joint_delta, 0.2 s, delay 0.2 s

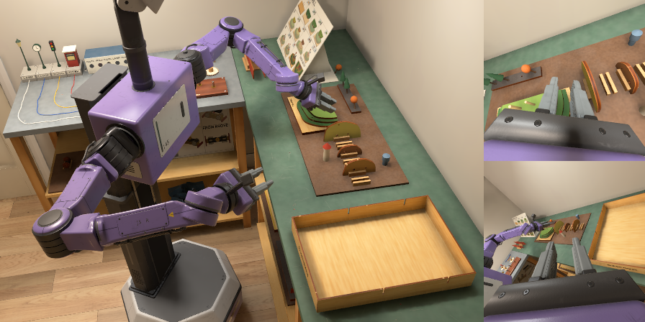R joints 129 81 64 110 141 59 -52, 505 -215 1215, 32 90 -30, 81 -42 -40, 30. L joints 99 91 67 126 6 75 35, 519 453 981, 69 40 -61, 20 -91 -37, 24. Torso joints 770. Base. Camera 832 -1015 2053, -32 67 -67, 92 38 -6

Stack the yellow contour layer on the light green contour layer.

L526389531421669578587500
